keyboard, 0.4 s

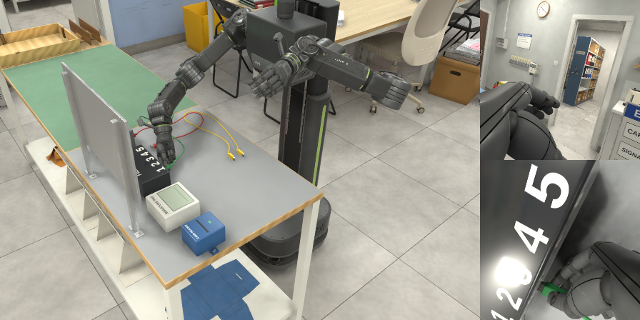R -249 871 1144, 31 16 -94, -14 98 12, 4, tips 13 38 103, 17 55 106, 3 54 108, -8 32 49, -18 31 46. L 38 514 1031, -86 46 -23, -8 32 95, 81, tips 13 10 103, 18 -89 104, 3 -89 105, -11 -90 102, -24 -88 86. Base. Camera 912, 0 60 80, 100 -1 0

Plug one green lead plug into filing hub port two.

R> z31 thumb -3 -28 6 index 0 19 3 middle 0 16 2
